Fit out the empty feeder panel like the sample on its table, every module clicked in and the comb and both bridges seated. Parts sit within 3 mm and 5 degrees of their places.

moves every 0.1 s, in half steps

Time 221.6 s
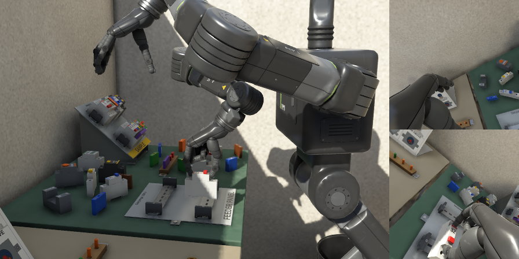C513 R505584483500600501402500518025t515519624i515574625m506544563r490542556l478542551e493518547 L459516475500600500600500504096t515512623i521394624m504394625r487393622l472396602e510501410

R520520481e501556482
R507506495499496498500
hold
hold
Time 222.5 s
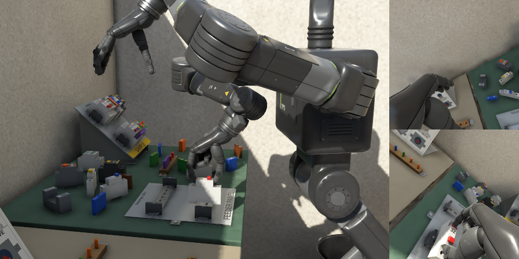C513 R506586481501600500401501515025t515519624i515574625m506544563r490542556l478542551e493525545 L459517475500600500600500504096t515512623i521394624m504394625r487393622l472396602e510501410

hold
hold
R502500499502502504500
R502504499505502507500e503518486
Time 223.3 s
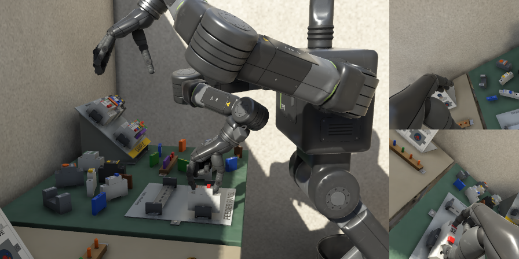C513 R506593481498600503401498516025t515519624i515574625m506544563r490542556l478542551e494535543 L459517475500600500600500504096t515512623i521394624m504394625r487393622l472396602e510501410

R502524499e507544501
R502528499e509552505
R501532502499502503500e511554506
R502538504e512554508
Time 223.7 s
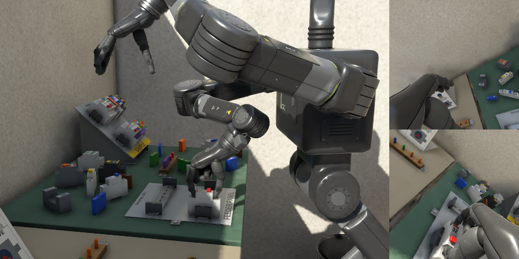C513 R506596480497600502401496517025t514519624i515574625m506544563r490542556l478542551e496544544 L459516475500600500600500504096t515512623i521394624m504394625r487393622l472396602e510502410

R502532504e509538507
hold
hold
R502522504
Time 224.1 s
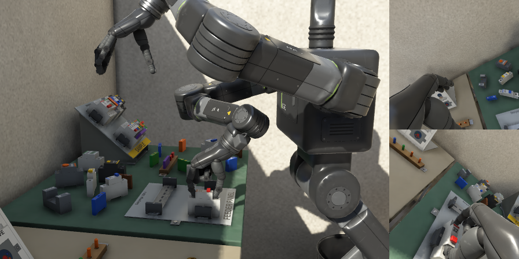C513 R506596480497600501402497517025t513520623i515574625m506544563r490542556l478542551e497547545 L459517475500600500600500504096t515512623i521394624m504394625r487393622l472396602e510502410

R502512504
R503500501501500502500e498488494
R504490500499500503500e495476493
R504490500e496480495
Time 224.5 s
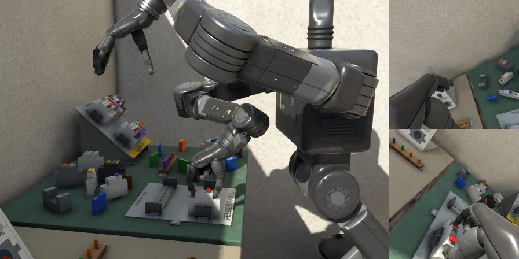C513 R506596481497600502402497517025t514520624i515575625m506544563r490542556l478542551e496545544 L459517475500600500600500504096t515512623i521394624m504394625r487393622l472396602e510502410

hold
hold
R502496499t501510499i501488498r500501500
R502500499t500503500i500496500
Rt500499500i500501500r500499500
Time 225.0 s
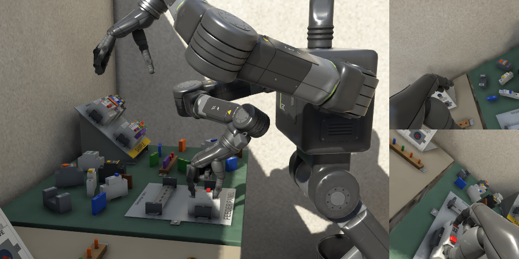C513 R506596480497600501402496517026t513520624i514576626m506544563r490543556l478542551e496544544 L459517475500600500600500504096t515512623i521394624m504394625r487393622l472396602e510501410

Rt501499500r500499500
Rt501498500i501501500
R501494502t501497500i501502500
R501468502t500494500i500505500m500500502r500500501l500499501e493474499
R494444507500498500500t501490500i500508500m500499506r500498503l501497503e487446505
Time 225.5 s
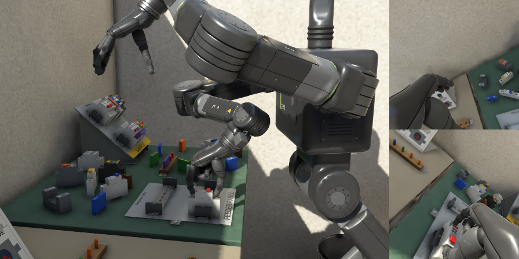C513 R506593480497600501402496517031t514516624i515579626m506544564r490542556l478542551e495542544 L459517475500600500600500504096t515512623i521394624m504394625r487393622l472396602e510502410

R465442519500484500500m500498507r500499506l500499504e480418541
R432458533499470498500m500499507r500499504l500499503e480412587
R403480548499458498500m500500505r500500503l500499505e490436624
R389494556499452498500r500500502e503474644
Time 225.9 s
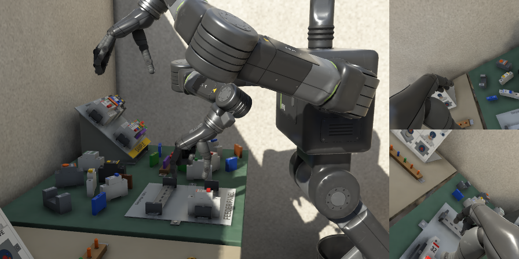C513 R493585486497600501400497498041t515508624i515586626m506543572r490540562l478539556e492527559 L459517475500600500600500504096t515512623i521394624m504394625r487393622l472396602e510501410

R382500559499448498500m500501502r500500502l501500504
R381502557499448498500r500500502l501500502
R378502556500446500500r500500502
R378504556500446500500r500500502e528492582
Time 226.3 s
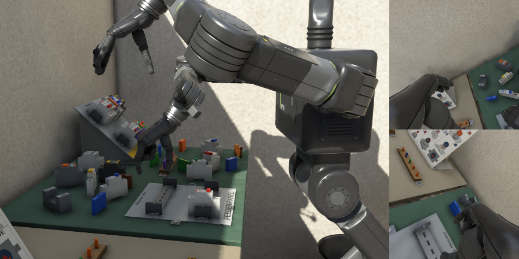C513 R468585497499600500408499462042t515507624i515586626m506544574r490540564l479539559e496525586 L459517475500600500600500504096t515512623i521394624m504394625r487393622l472396602e510502410

R382504554499448498500e522490556
R387504552499452498500e513496531
R410512543498462501500e505508513
R436520529499474503500
